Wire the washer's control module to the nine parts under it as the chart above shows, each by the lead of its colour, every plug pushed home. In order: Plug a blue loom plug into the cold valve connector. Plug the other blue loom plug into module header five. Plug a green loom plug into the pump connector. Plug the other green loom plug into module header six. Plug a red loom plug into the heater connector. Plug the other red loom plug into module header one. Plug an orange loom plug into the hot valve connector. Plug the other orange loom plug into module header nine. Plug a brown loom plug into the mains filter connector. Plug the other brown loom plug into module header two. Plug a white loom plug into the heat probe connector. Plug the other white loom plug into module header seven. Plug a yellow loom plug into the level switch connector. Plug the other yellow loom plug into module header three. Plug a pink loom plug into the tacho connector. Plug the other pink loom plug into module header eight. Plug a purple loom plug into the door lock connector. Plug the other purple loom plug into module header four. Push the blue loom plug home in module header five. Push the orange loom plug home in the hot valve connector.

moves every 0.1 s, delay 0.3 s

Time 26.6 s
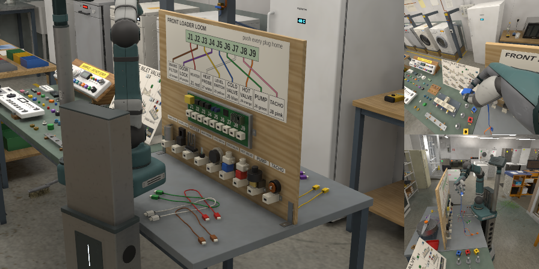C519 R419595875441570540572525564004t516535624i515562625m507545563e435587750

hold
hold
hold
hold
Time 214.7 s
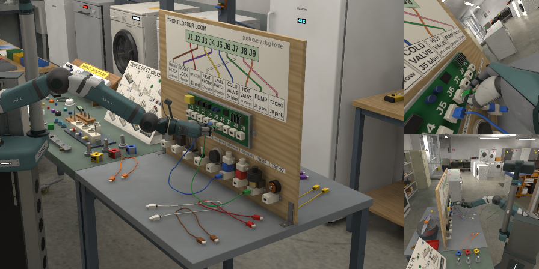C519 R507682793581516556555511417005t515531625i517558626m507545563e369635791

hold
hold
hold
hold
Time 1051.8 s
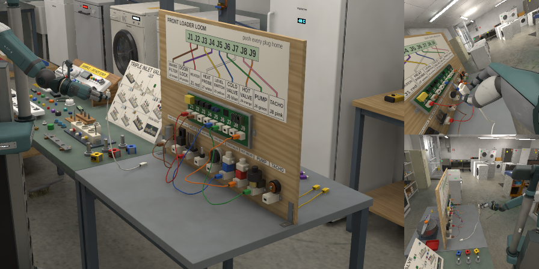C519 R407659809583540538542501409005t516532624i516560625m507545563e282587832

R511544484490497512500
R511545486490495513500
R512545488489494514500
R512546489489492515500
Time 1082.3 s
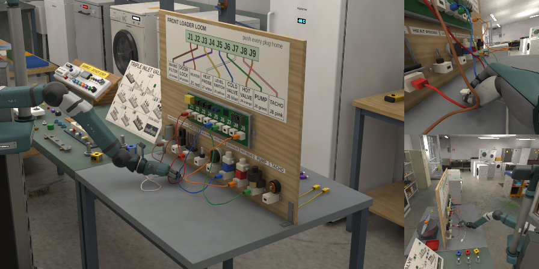C519 R473742816570558541562478425003t515533624i517557625m506544567e356657823

R500501503478494496500
R500501502480495496500
R500501501488497498500
R500500501496499499500
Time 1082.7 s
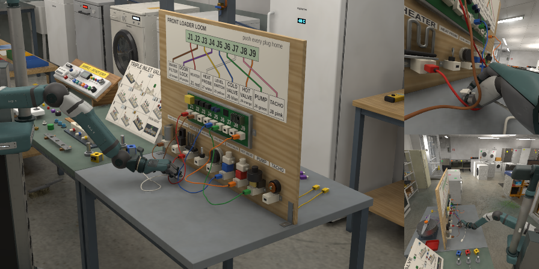C519 R473741817570567525567449446003t515533624i517557625m506545563e356658824

hold
R500500500500500500500
hold
hold
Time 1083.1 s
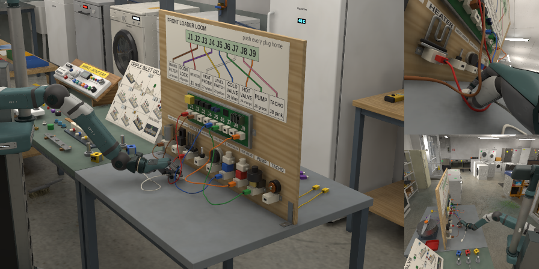C519 R473741817571568515568438460003t515533624i517557625m506546563e356660824

Rt501510497i501490497
Rt500506498i500495498m500499502
Rt500497500i499505500m500498506
Rt500491500i499512500m500498509
Rt500490500i499513500m500499504
Rt500491500m500500502
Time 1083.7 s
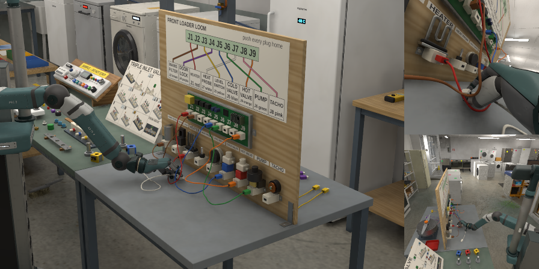C519 R473741817571568515568438460003t515533624i516557625m506546563e356660824

Rt500492501i500504500m500500502
Rt500492501m500499503
Rt499492501i500499500m500500502
R499501501t499492501m500500502
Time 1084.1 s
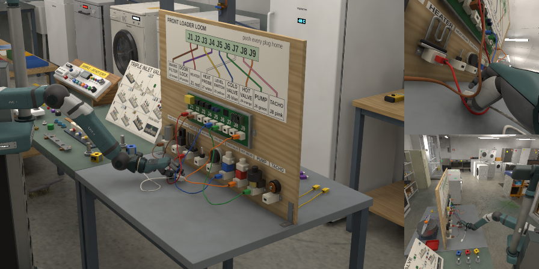C519 R473741817572568515568438460014t516527623i515570625m506543570e356660824

R499500501t499491501
R499500502
R499500502t499492501m500501501
R499499503
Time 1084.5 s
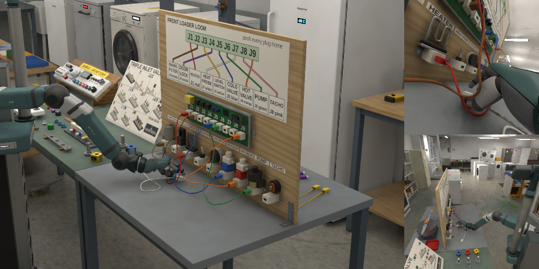C519 R473741817572568515568438460016t516526623i515570625m506543573e356659824

R499499504t499494501
R498500503500500500500
R499500502t499497501
hold
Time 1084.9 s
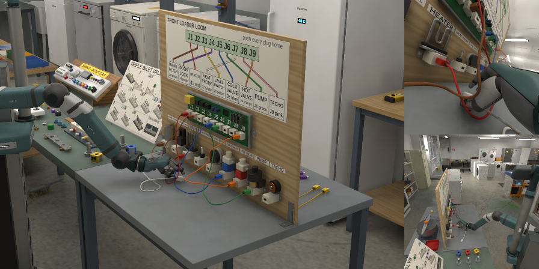C519 R473740818571568515568438461020t515522624i515570625m507543574e356658825

R500501501t499498501
R500501501500500500500t500499501
hold
R500501500501500500500t501499500
R497501499509502501500
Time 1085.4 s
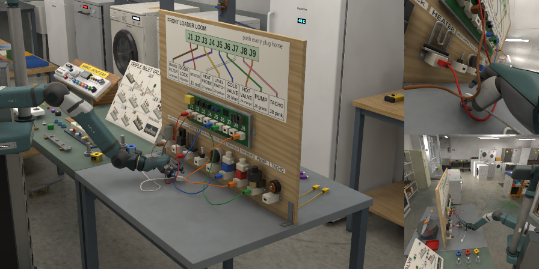C519 R473740819571568516568438461020t514521625i515570625m507544574e356658825

R495500497517504502500t501499500
R494499497521505502500t500499500
R493498497522506502500t500501499
R493499496521506502500t500502499
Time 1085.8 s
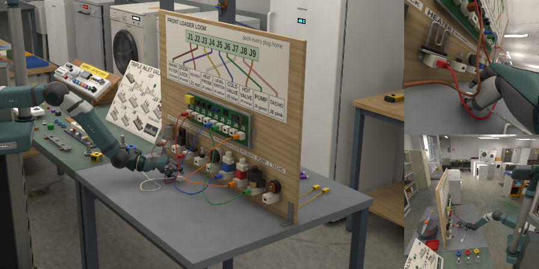C519 R472740819571567520568443454019t515522625i515570625m507544574e356657825

R494499495521506501500
R495499494521507501500
R495499494521507502500
R495498494520507502500
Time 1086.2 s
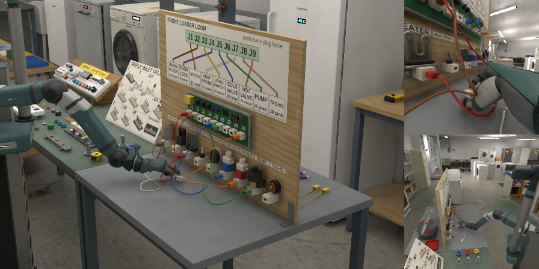C519 R469739818572560535564463433019t515523624i515570625m507544574e355654824

R495498494518507501500
R497499496511504501500
R499500498
hold
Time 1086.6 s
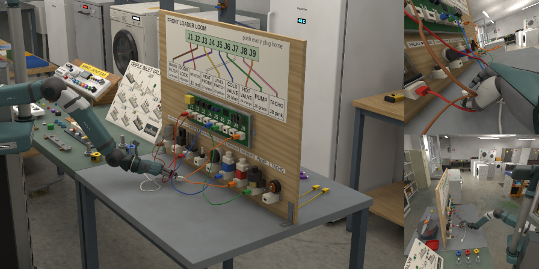C519 R467738816575548544556487418018t515523624i515570625m507544574e354652823

R500500499500500500500
hold
R499499500501500500500
R498499499505502500500
R498499498508503500500
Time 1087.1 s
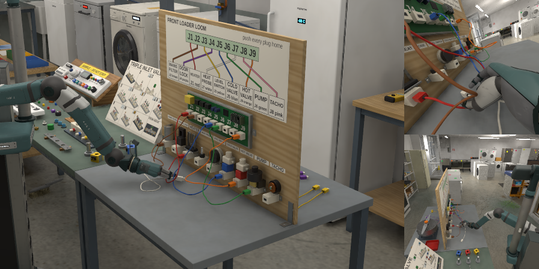C519 R467738815576546546554493416018t515523624i515570625m507544574e354651822

R498500498506502500500
R499500499
hold
hold
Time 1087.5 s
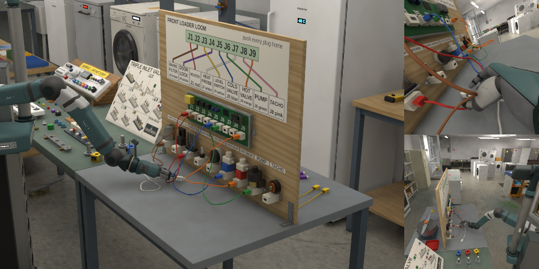C519 R466738815578542547552499415018t515523624i515570625m507544574e354651822

R506502500499499502500
R514504501498499503500
R519505502498498503500
R520505503498498503500
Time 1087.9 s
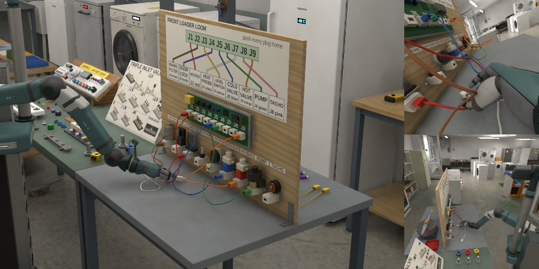C519 R466738815578542547552500414018t515523624i515570625m507544574e354651822

R518505502498498503500
R515505501498499503500
R509504499499499502500
R503503497
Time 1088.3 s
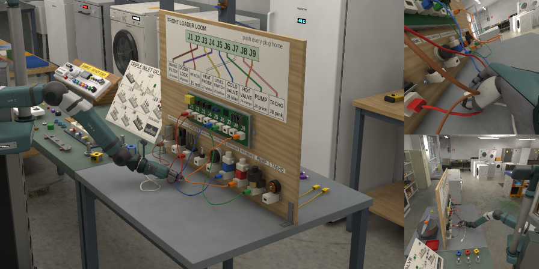C519 R473740815575547547554500416018t515523624i515570625m507544574e355656823

R500502496
R500500495500501500500
R501498495
R501496496
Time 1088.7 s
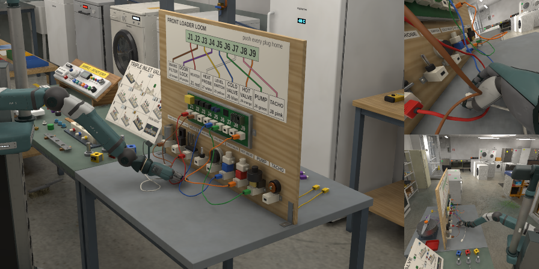C519 R478742815573550547554500416018t515523624i515570625m507544574e356661823

R501495495
R501496494
R501497494500501500500
R501497493
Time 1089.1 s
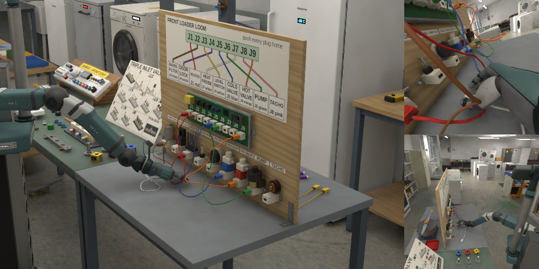C519 R478741813573550547554500416018t515523624i515570625m507544574e356662822

R500497494
R500498495
R500500497500500500500
R500500499
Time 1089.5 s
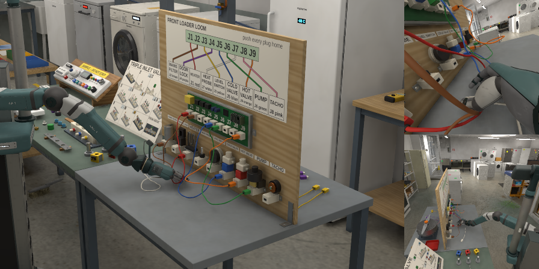C519 R479740810573550546553500415018t515523624i515570625m507544574e356661821

hold
hold
R497501501
R495501502
R495501502
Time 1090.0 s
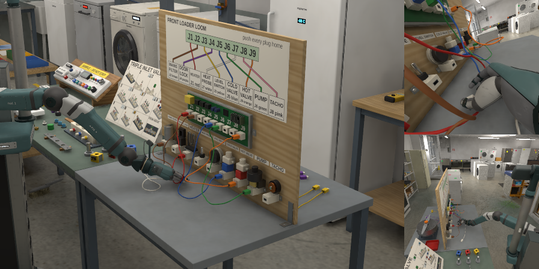C519 R479740809574550545552500415018t515523624i515570625m507544574e356661821

R496501502
R497503501
R497505499
R497506498
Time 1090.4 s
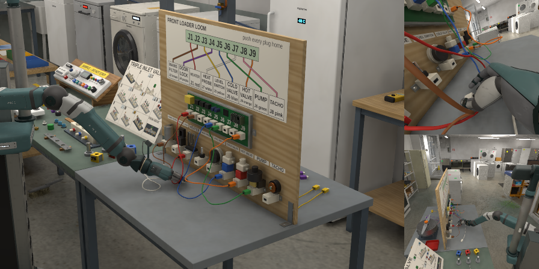C519 R477740810574550545552500415018t515523624i515570625m507544574e356660821

R497505498
R498503499500500500500
hold
hold
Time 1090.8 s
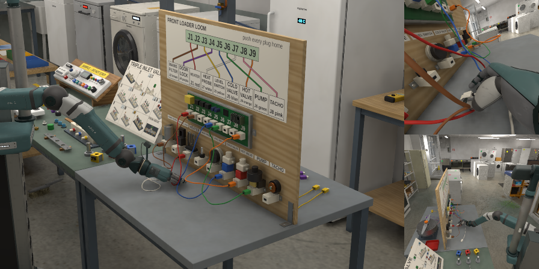C519 R476742810574550545552500415018t515523624i515570625m507544574e356660821

R499502500m499500500
R497503499
hold
hold
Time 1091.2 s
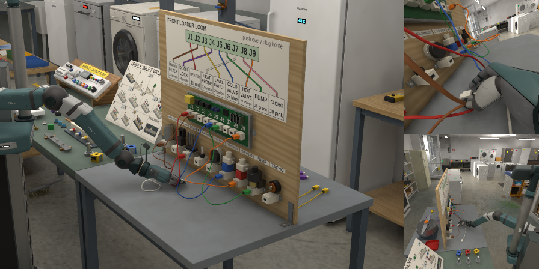C519 R475743810574550545552500415018t515523624i515570625m507544574e356661820

hold
R500499500
R499497500
R498497500
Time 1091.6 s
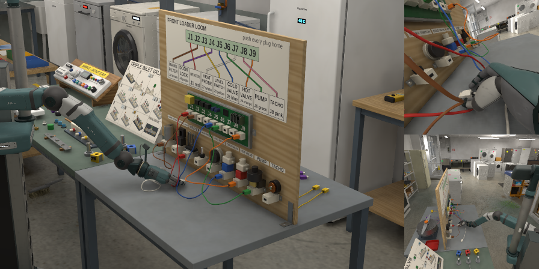C519 R475744809574550545552500415018t516524624i515570625m506544574e356661820

R498499499t499500500m501500500
R498502499500500500500
R499504500
Rt498500500
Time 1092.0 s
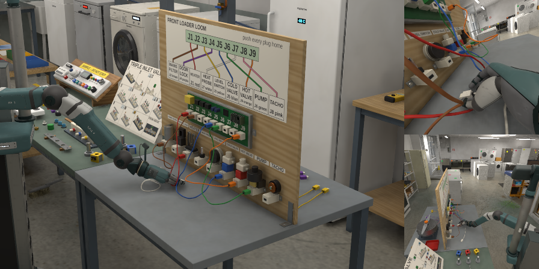C519 R474743809574550545552500415018t516524624i515570625m506544574e355660820

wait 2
Rt499505500i500496500
hold
Ri500496500
Rt499504500i500495500
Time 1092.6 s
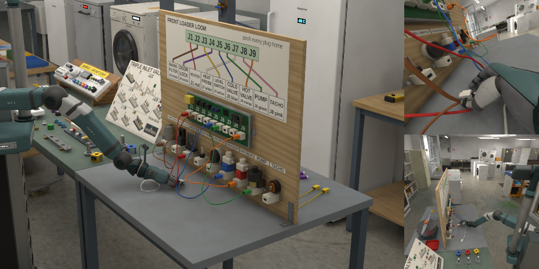C519 R474744809574550545552500414018t516523624i515570625m507543574e355660820

Rt499504500
Rt499504500i500495500
Rt499504500i500495500
Rt499505500i500495500
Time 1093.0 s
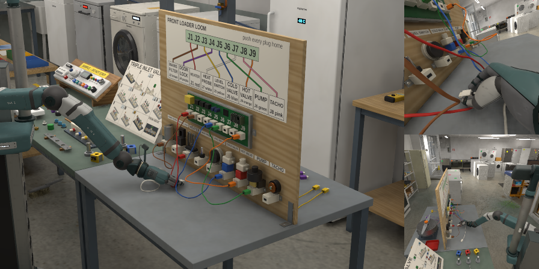C519 R474744809574551545552500414012t516528624i515566625m507543574e355660820

Rt500503499i501497499
Rt500509498i501492498m499500498
Rt500513496i502487496m500500497
Rm500500497
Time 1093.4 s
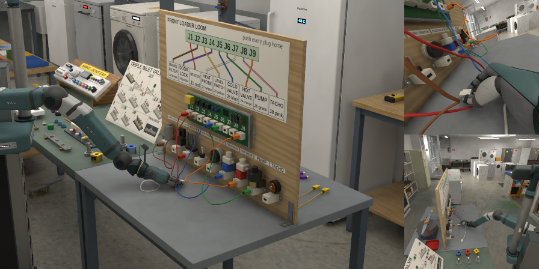C519 R474744809574550545552500414006t516531625i515561626m507543574e355660820

Rm500500497
Rm500500497
Rm500500497
Rm500500497
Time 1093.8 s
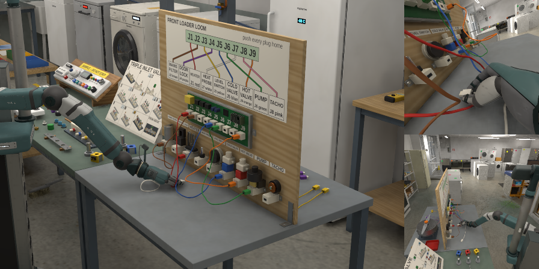C519 R474744809574550545552500414005t515532625i515560626m507544572e356660820

hold
R500496500t501516495i503484494m500500497
R500488500501500499500t501517495i503483494m500500497
R502480502503501497500m500500497
R504474505506502493500t502518494m500501497
R508474508508502490500
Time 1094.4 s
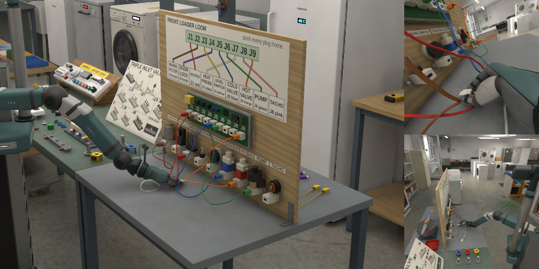C519 R474744809574550545552500414005t515532625i515560626m507544567e355660820

R513477511509502489500
R515484512508501491500
R514493510504500495500
R510498507501499498500
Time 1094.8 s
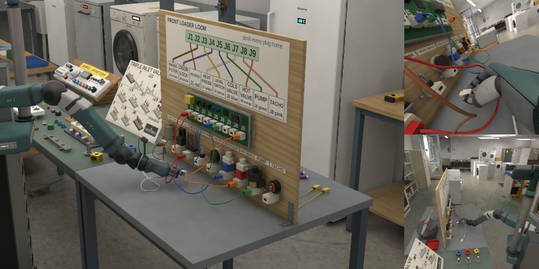C519 R476733811579540546550502413005t515533625i516560626m507545563e355655821

hold
hold
hold
hold
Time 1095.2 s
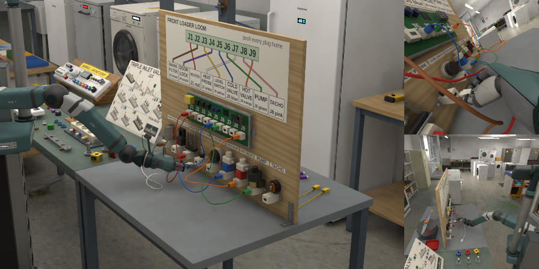C519 R482729815582529549550504414005t515533624i516560626m507545563e356660823

hold
hold
R502500502501500500500
R505500503503500500500
R506500504
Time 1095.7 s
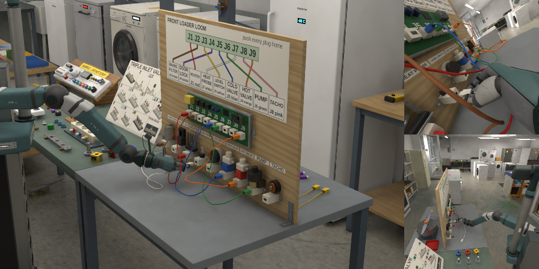C519 R482729815582529549550503414005t515533624i516560626m507545563e356660823

R506500504
R505499503
R504499503501500499500
R503499502503500497500
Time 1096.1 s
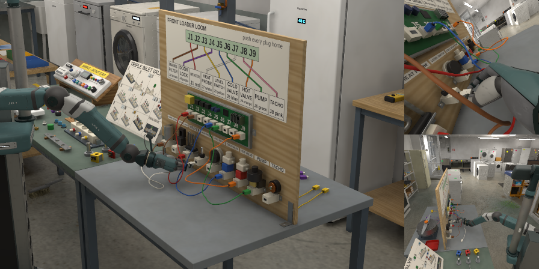C519 R484729816582528549550506414005t515533624i516560626m507545563e356662824

R502499502505501494500
R502499502506501492500
R502499502506501492500
R502499502504500495500
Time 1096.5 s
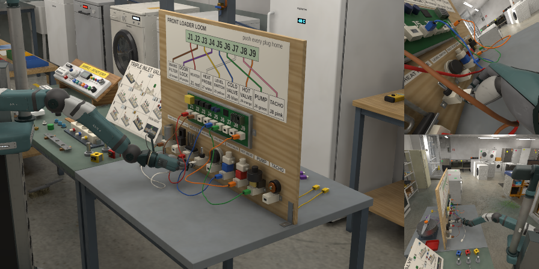C519 R486728817582527550550506414005t515533624i516560626m507545563e357664824

R503499503
hold
hold
hold
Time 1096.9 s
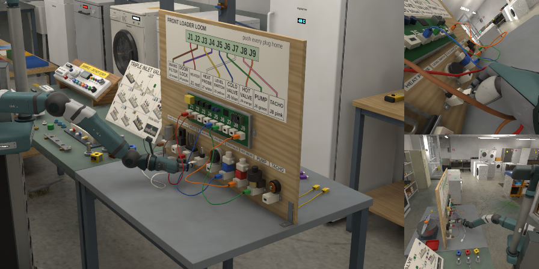C519 R486728818585515550550508414004t514533624i516560626m507545563e357668824

Rt503521493i503479492
R503498502i504478491
Rt504522492
R503497502
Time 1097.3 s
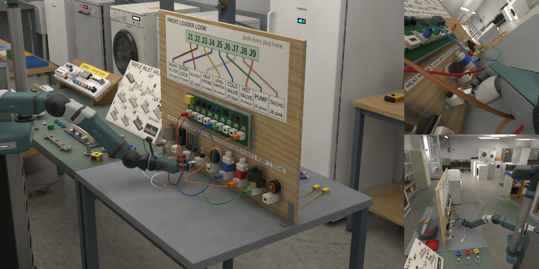C519 R486728818585514551550508414004t514533624i516560626m507545563e357668825

hold
hold
R504498502
hold
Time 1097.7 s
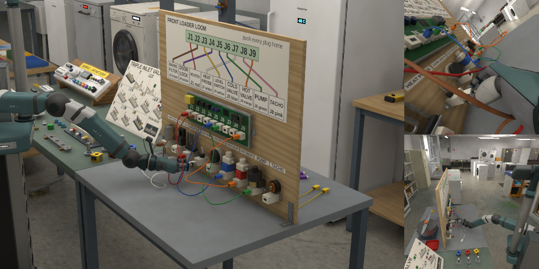C519 R486728818585514551550508414004t513534624i518560626m507545563e357668825

hold
R503498502499500498500
R502498501
R502498501497500497500
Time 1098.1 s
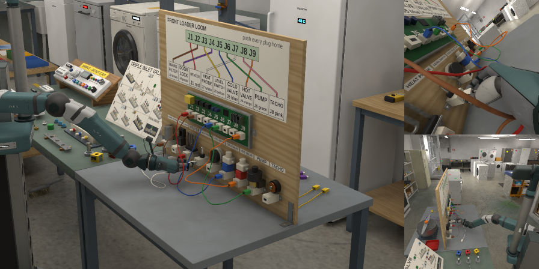C519 R486728818585514551550509414004t513534624i518560626m507545563e357668825

R502498501496499496500
R502499501496499496500
R502499501496500497500
R502498502497500498500
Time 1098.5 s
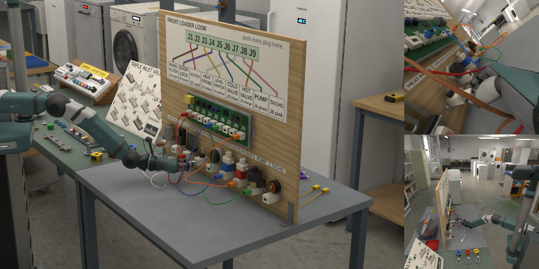C519 R486728818585513550550506414004t513534624i518560626m507545563e357669825

R503498502
R504498503
hold
R504498503500500499500
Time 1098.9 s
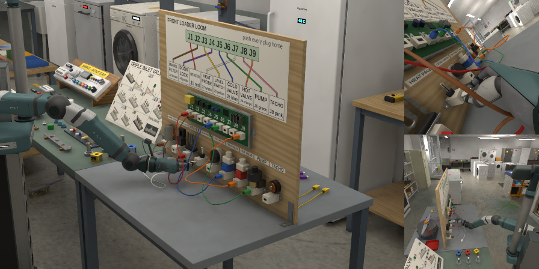C519 R486728818586513550551500414004t513534624i518560626m507545563e357671824

hold
hold
R503498502500500500500
R502498501501500501500
R501498501504500502500
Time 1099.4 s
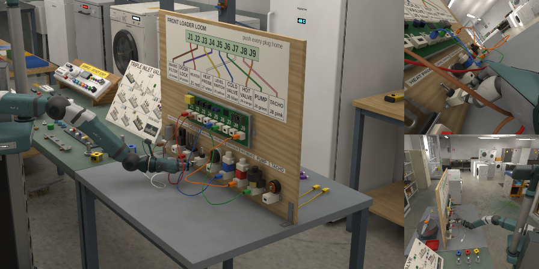C519 R486728818586513550551499414004t513534624i518560626m507545563e357671824

R501498501506501503500
R501498501507501504500
R502498501507501505500
hold
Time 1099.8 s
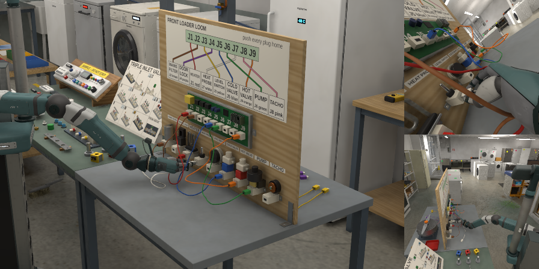C519 R486728818585513550550504414004t513534624i518560626m507545563e357670825

R503498502502500501500
R503498503
R504498503
hold
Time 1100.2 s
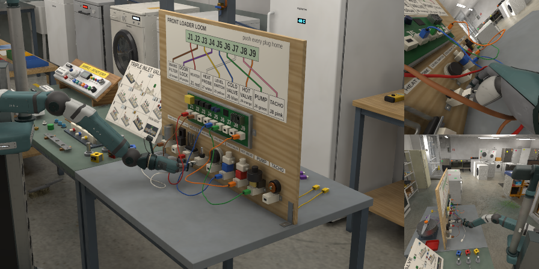C519 R486728818585514551549513414003t511534624i519560626m507545563e357667825

hold
R503499502499500499500t506520494i501479492
R502499501t505518495i500481493
R502499501498500498500t505516495i500483494
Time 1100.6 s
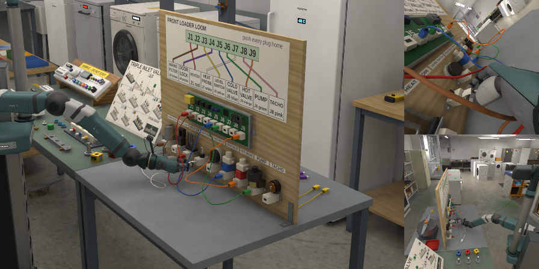C519 R486728818585513551549514414003t511534624i519560626m507545563e357667825

R502499501496499497500t505516495
R501500501495499496500t506515495i503484494
R501499501494499495500t505515496
R502499501497500495500t505514496i502484495
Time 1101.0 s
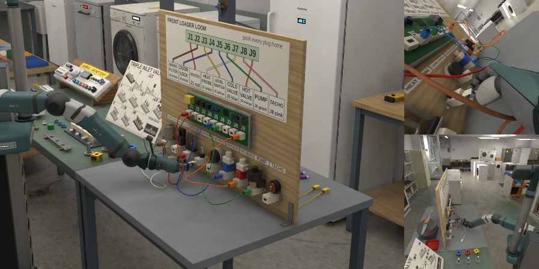C519 R486728818585513551549511414004t511534624i516560626m507545563e357667825

R502499502500500495500i501485495
R502499502502500495500
R502499502503500495500t504514496
hold
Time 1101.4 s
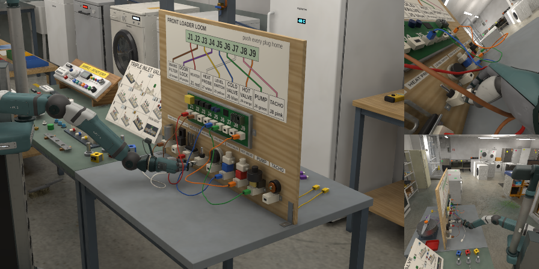C519 R486728818586512550550504414004t512533624i517560626m507545563e357670825

hold
hold
R502498501501500500500
R501497501502500501500
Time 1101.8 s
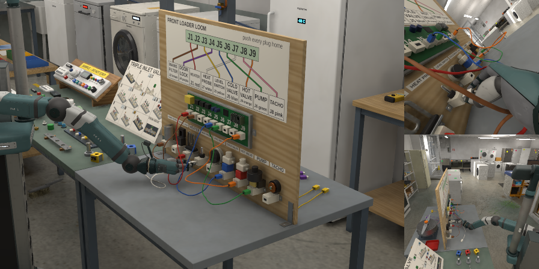C519 R486728818586506550550503414004t512533624i515560626m507545563e357673825

R501497501504500502500
R501497501505500503500
R501497501504500502500
R501496501503500502500
R502497502
